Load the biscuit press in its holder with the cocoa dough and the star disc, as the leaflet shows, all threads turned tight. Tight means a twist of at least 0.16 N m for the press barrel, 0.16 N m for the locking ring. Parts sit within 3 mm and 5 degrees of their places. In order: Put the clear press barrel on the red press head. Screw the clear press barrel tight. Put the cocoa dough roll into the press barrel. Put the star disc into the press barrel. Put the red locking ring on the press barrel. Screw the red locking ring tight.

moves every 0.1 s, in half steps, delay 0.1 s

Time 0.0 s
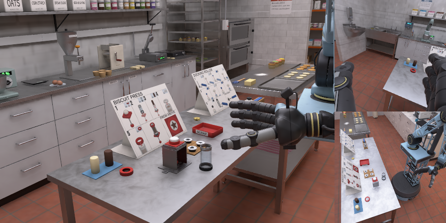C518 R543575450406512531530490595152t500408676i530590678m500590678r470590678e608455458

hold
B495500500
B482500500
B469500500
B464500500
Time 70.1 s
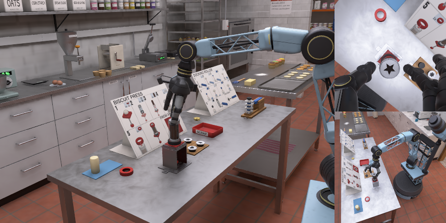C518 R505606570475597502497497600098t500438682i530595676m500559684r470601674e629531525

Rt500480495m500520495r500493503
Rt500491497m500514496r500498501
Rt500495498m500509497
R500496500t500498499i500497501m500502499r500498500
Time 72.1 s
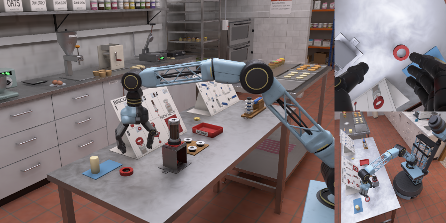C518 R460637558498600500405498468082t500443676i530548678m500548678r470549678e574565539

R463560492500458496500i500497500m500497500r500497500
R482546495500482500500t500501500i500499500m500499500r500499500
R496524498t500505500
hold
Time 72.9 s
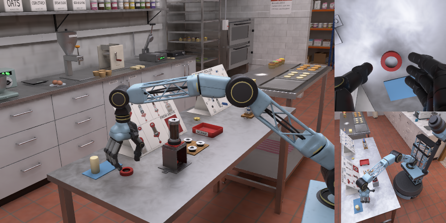C518 R453649556501600500417500443072t500450676i530546678m500545678r470545678e567573540

R500520500t500504500i500498500m500498500r500498500
R498538499t500502500m500499500r500499500
R498544499501500503500t500505500i500497500m500497500r500497500
R500536500t500502500i500499500m500499500r500499500
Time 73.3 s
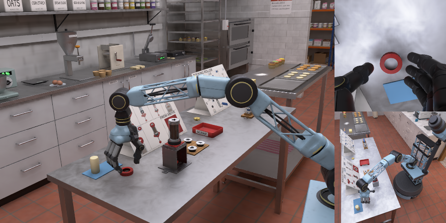C518 R453656556500600500417500444068t500453676i530544678m500544678r470544678e567573540

R502518501t500503500i500499500m500499500r500499500
Rt500501500
R500500500
R500500500
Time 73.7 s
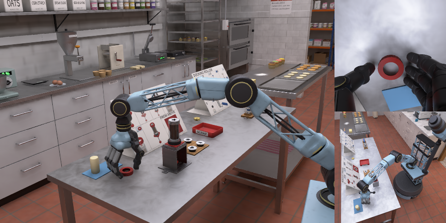C518 R453658556499600500417500444065t500455676i530543678m500543678r470543678e567573540

Rt500502500i500498500m500498500r500498500
Rt500505500i500495500m500495500r500495500
Ri500495500r500495500
Rt500505500i500495500m500495500r500495500
Rt500505500i500495500m500495500r500495500
Rt500501500i500499500m500499500r500499500
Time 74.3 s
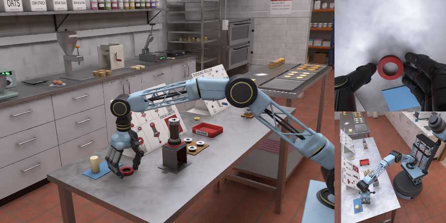C518 R453658556499600500417500444055t500460676i530537678m500538678r470538678e567573540

Rt500503499i500498499m500498499r500499499
Rt500506498i500498499m500497499r500498499
Rt500508498i500497499m500495499r500497499
hold
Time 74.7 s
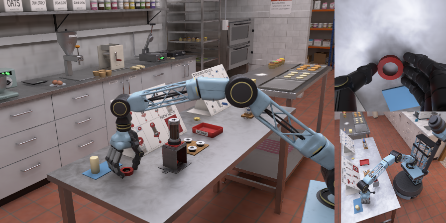C518 R453658556499600500417500444054t500461675i530535678m500538678r470536677e567573540

Ri500497500m500493499r500497500
Rt500506499
Rm500492499
R500496500r500499500
R500478500i500499500r500499500
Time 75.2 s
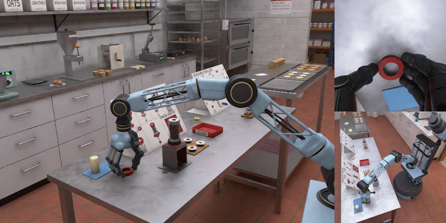C518 R453658556499600500417500444053t500463675i530532677m500539678r470533677e567573540

R500454500500498500500
R500426500500482500500
R500408500500462500500
R502398501501446498500
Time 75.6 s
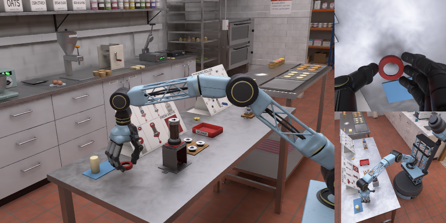C518 R453644556499600500426499432053t500463675i530531677m500539678r470532677e568572540

R504394502501436498500
R510394503501428498500
R521396504501422498500
R537404508501420498500
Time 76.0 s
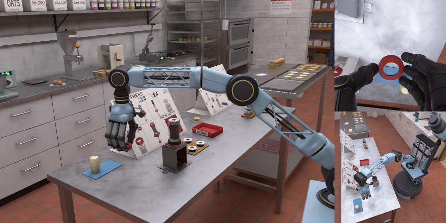C518 R454624556500600500463500407053t500463675i530531677m500539678r470532677e568572542

R550412512501420498500
R567424519500418500500i500499500m500491499r500499500
R578440520500418500500
R591454525501420498500
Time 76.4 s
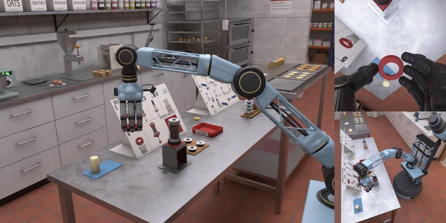C518 R466606559499600500524500403053t500463675i530531677m500539678r470532677e581560545

R598466524501422498500
R602474526499426497500
R603478527499430497500
R595488525499440497500
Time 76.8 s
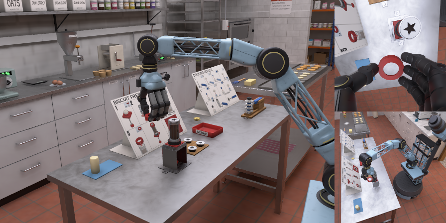C518 R490599566500600500578500437052t500463675i530530677m500539679r470531677e604545549

R587494523501452498500
R561504516501472498500
R534512509498490499500
R512514504
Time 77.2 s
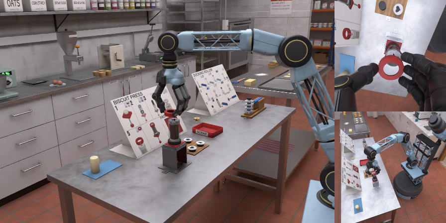C518 R504599569500600501590501457052t500463675i530530677m500539679r470531677e618539547

R505508503
hold
hold
hold
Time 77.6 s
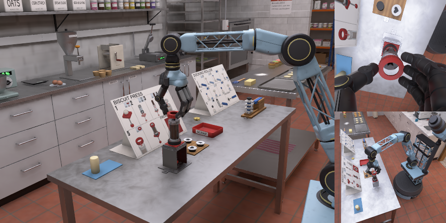C518 R505600569500600500590500457052t500463675i530530677m500539679r470531677e618538547

R499502502t500506500m500490498
R500506504
R500510504
R501510503m500492498
R499510502t500505499m500492499
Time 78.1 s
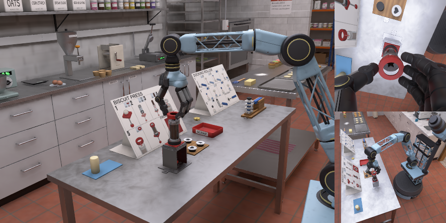C518 R505602570500600500590500457052t500463676i530530677m500539678r470531677e618539547

R499510502t500504499i500501500m500493499r500501500
R500512500t500503499
R500510500i500502500m500493499
R500508500
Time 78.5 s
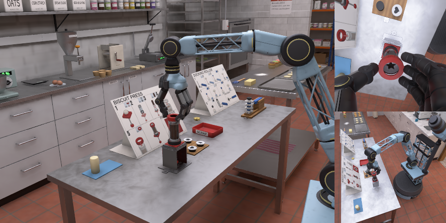C518 R505605570500600500590500457053t500462676i530531677m500539678r470532677e618539548

R500506500t500505499i500500501m500492498
R502504501t500506499i500498500m500491498r500499500
R502504501t500507499
R500504500
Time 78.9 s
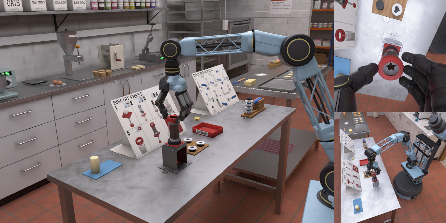C518 R505606570500600500590500457053t500462676i530531678m500538678r470532677e618539548

R500504500m500492499
R500506500t500506499m500493499
R500500500t500505499i500501500r500501500
hold
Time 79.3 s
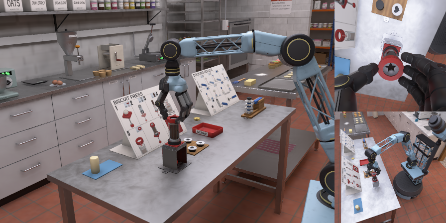C518 R505606570500600500590500457052t500463676i530530677m500538678r470531677e618539548

hold
hold
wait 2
R502500501500512500500
R502502501500526500500
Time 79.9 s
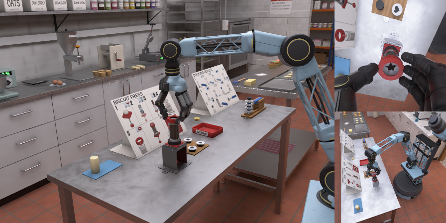C518 R505606570500600500590500456053t500463676i530531678m500538678r470532677e618539548

R500502500500546500500
R500502500500564500500t500506499m500492499r500499500
R502502501500578500500i500499500
R502502501500584500500
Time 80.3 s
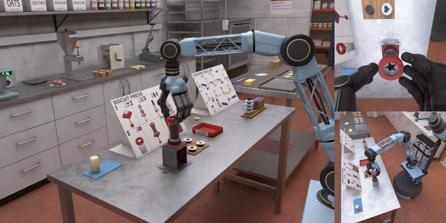C518 R505606570500600500560499420052t500462676i530531678m500538678r470531677e618538545

R500502500500584500500
R500502500500584500500
R501502503500586500500
R502502501500586500500t500505499i500501500m500493499r500501500
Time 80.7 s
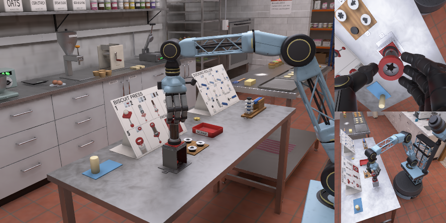C518 R505606570500600499500499400052t500463676i530530677m500539678r470531677e617538543

R500502500500584500500t500504499
R500502500502584501500m500493499
R499502502500586500500
R502500501499586502500m500492499
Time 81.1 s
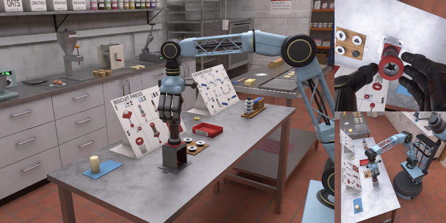C518 R505606570500600500440500420053t500463676i530531678m500539678r470532677e617537540

R499502502499584502500t500506499i500499500m500491499r500499500
R502500501500584500500
R500502500500584500500
R502502501500584500500m500492499
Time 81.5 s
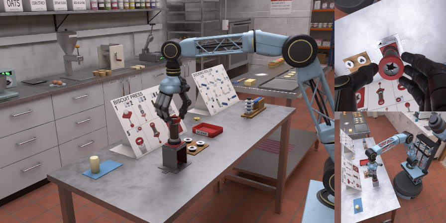C518 R505606570500600500407499464052t500463676i530531677m500539678r470531677e617537537

R502502501500584500500t500505499
R499502502500584500500t500504499i500501500r500501500
R500502500500584500500m500493499
R500502500500584500500
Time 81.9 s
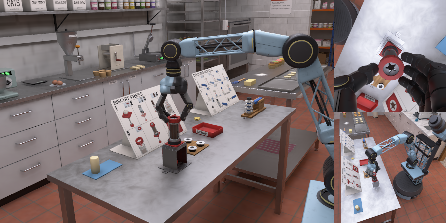C518 R505606570500600500406499534053t500463676i530531677m500539678r470531677e616537535

R500502500499586502500m500492498
R500502500499586502500t500506499i500499500m500491499r500499500
R499502502500584500500t500507499
R500502500500584500500t500508499m500491499
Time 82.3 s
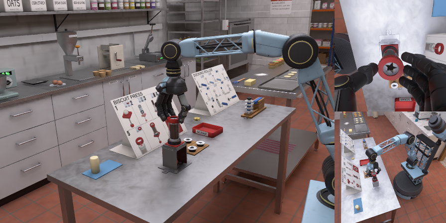C518 R505606570500600501446499584052t500462676i530531677m500538678r470531677e615537532

R500502500500584500500
R500502500499584502500t500507499
R499502502499584502500t500506499m500493499
R501502503500584500500t500505499i500501500r500501500
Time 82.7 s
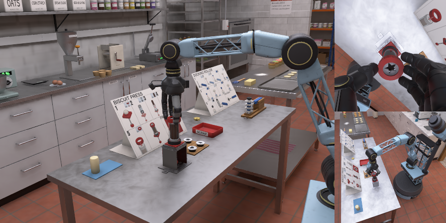C518 R505606570499600501507499600052t500463676i530530677m500538678r470531677e615537530

R500502500498584499500t500504499
R498502499498584499500
R500502500500584500500
R500502500500584500500t500506499m500492498
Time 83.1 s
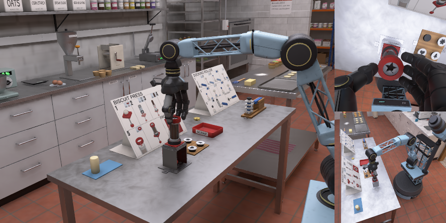C518 R505607570500600500559500581053t500462676i530531678m500538678r470532677e613537528

R500502500500584500500t500508499i500499500r500499500
R499502502500584500500m500492499
R500502500500584500500t500509499m500492499
R501502503500586500500t500508499
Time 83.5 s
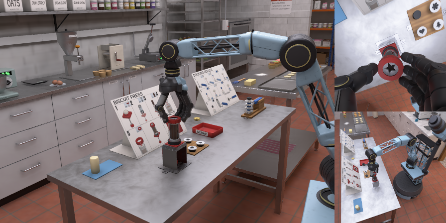C518 R505607570500600500595500530052t500462676i530531677m500538678r470531677e612538526

R501502503500580500500
R500502500500548500500t500506499m500493499
R500502500500516500500t500505499i500501500r500501500
Rt500504499m500494499
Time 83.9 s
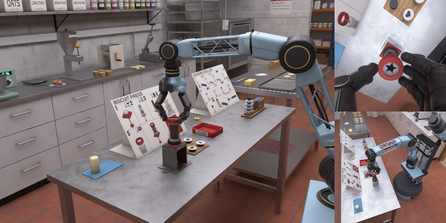C518 R504607570500600500599500484052t500462676i530530677m500538678r470531677e611538524

hold
Rt500503499m500496499
R502502501500494500500t500501500m500499500
R502500501499490502500t500501500m500501500
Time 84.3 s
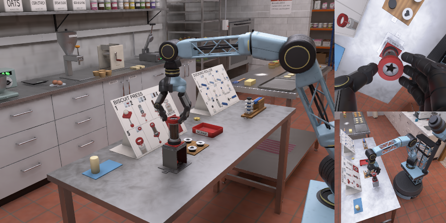C518 R505607570500600500599500485053t500461676i530531678m500538678r470532677e611538525

R500500500499482502500t500499500
R500500500500472500500i500501500m500501500r500501500
R502502501500456500500t500499500i500502500m500501500r500502500
R502502501500442500500t500497500i500504500m500503500r500504500
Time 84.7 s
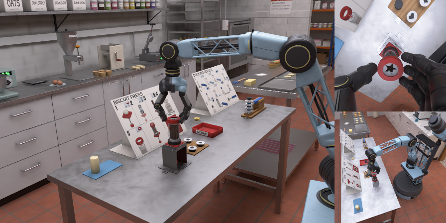C518 R505607570500600500599500512057t500460676i530532678m500540678r470533677e612538525

R502500501500430500500t500494500i500509500m500506500r500509500
R500500500500420500500t500494499i500509500m500505500
R500500500500418500500t500496500m500502500r500506501
R502500501502418501500t500499500m500499500
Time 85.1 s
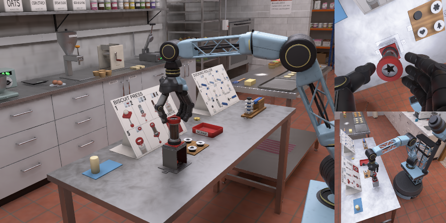C518 R505607570500600500575500566067t500454676i530541678m500544678r470541678e612537528

R501500498502418501500t500501500m500498500
R503500499500418500500r500501500
R500502500500418500500
R501500503500418500500
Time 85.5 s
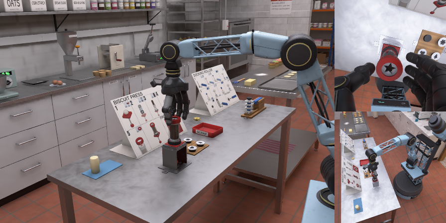C518 R505608570500600500530500595065t500455676i530542678m500543678r470542678e614537530

R502498501500418500500
R500500500500418500500
R500500500500418500500
R500500500500418500500
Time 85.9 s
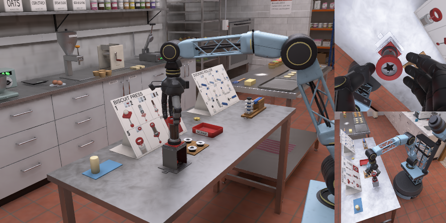C518 R505607570500600500461500592064t500455676i530542678m500543678r470542678e614537532

R500500500500418500500
R500500500500418500500
R500500500502418501500
R500500500502416501500
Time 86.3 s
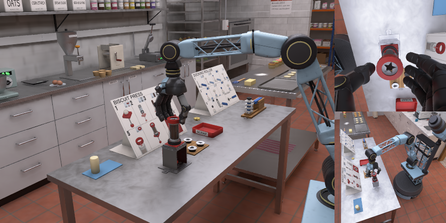C518 R505608570500600500419500558064t500455676i530542678m500543678r470542678e615537534

R502498501500416500500
R502500501501418498500
R500500500501418498500
R499500497500418500500
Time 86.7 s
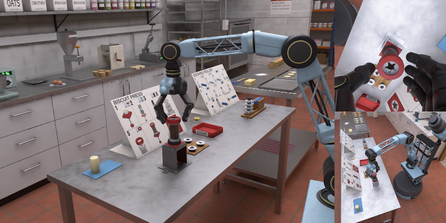C518 R505607570500600500400500499064t500455676i530542678m500543678r470542678e616537536

R501500503500418500500
R502498501500434500500
R500500500500466500500
hold
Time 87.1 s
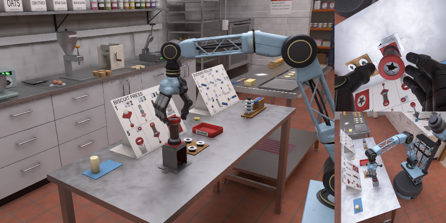C518 R505607570500600500411500454064t500455676i530542678m500543678r470542678e616537538

hold
R500500500500504500500t500501500i500499501m500499500r500499500
R499500497500506500500t500505500i500496501m500495500r500495500
R500500496500508500500
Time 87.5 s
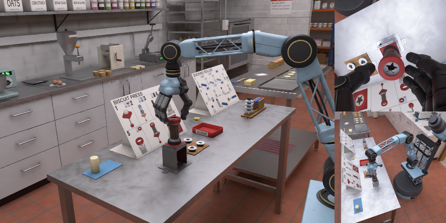C518 R505607570500600500410500456063t500456676i530541678m500542678r470541678e616537538

R500500496500514500500t500505500i500495500m500495500r500495500
R501498498500524500500t500505500i500495500m500499500r500495500
R500500500500538500500t500501500i500499500r500499500
R502500501500558500500t500503499i500499499m500498499r500499499
